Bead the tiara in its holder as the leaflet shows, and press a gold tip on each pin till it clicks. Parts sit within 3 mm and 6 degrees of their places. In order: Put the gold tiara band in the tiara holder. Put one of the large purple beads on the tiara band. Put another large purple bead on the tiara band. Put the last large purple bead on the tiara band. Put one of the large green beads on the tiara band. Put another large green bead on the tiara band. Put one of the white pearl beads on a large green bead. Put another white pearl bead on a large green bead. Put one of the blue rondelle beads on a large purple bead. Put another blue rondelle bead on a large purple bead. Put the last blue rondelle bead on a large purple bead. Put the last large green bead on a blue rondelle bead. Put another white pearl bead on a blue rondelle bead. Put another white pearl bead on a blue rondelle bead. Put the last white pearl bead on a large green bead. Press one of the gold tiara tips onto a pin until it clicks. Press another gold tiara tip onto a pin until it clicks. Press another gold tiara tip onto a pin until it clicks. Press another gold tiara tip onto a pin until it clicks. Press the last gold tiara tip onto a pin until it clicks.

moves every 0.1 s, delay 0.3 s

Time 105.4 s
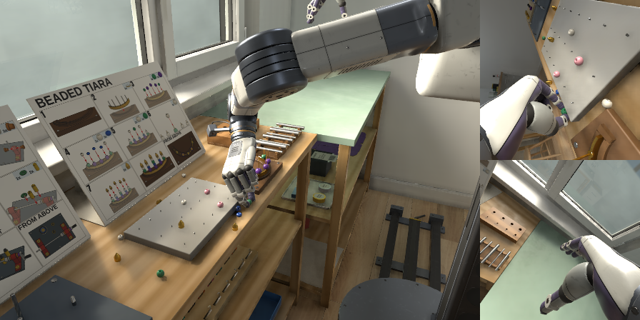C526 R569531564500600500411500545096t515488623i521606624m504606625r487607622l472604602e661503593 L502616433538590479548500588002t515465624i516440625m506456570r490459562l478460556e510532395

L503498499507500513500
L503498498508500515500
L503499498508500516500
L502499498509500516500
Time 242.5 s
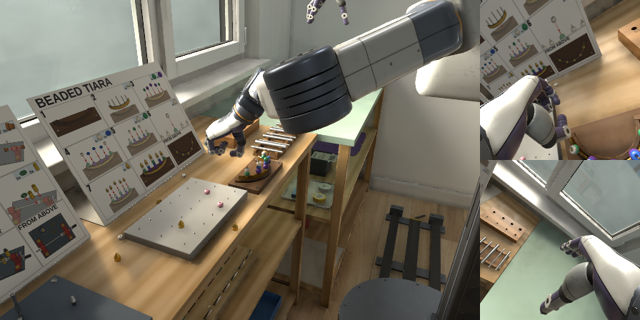C526 R568531564500600500411500545096t515488623i521606624m504606625r487607622l472604602e661503593 L487603462503600509597499474010t518471606i518435608m507456574r490460566l479461559e520534369

L480504504499480501500
L481504504499480500500
L481503504499480500500
L480503504499480500500
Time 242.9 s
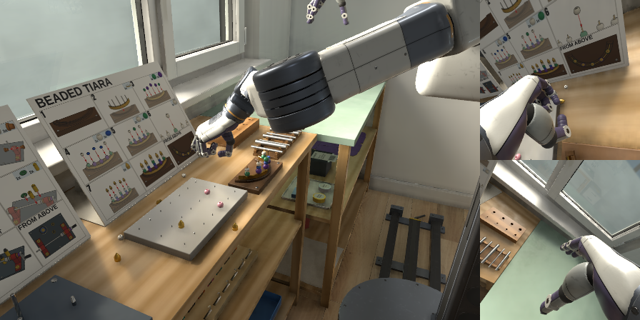C526 R568531564500600500411500545096t515488623i521606624m504606625r487607622l472604602e661502593 L480604463501600508600499501010t518471606i518435608m507456574r490460566l479461559e517537377

L480504504499481501500
L481504503499481501500
L483503503499480500500
L486503503499480500500e496503525
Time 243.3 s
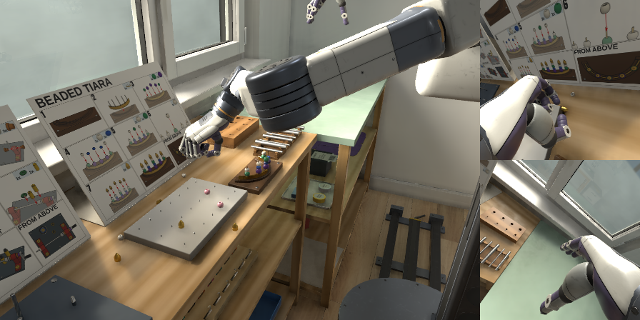C526 R568531564500600500411500545096t515488623i521606624m504606625r487607622l472604602e661503593 L471606465499600507595499530010t518471606i518435608m507456574r490460566l479461559e514541389

L490503503499480500500e497503525
L489506502499483501500e498503523
L486511503500488500500
L485516502500493500500
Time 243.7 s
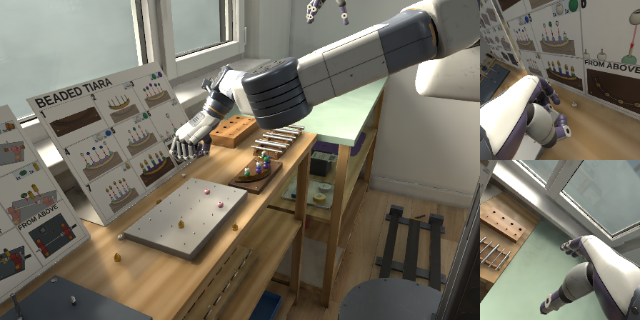C526 R568531564500600500411500545096t515488623i521606624m504606625r487607622l472604602e661503593 L466607466497600506586499552010t518471606i518435608m507456574r490460566l479461559e513543396

L489518502
L494515501
hold
L499502500
